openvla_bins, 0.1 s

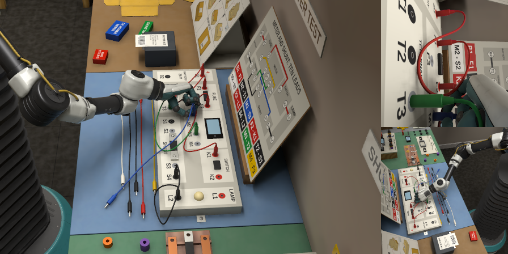R 13 -44 1607, 61 76 23, 65 -64 40, 0, tips 13 39 105, 18 60 109, 6 45 63, -10 43 56, -22 42 51. Base. Camera 1131, 3 -72 -69

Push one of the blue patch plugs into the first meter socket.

128 128 128 127 120 123 0 128 128 128 128 128 128 128 128 128 128 128 128 128 128 128 128 128 128
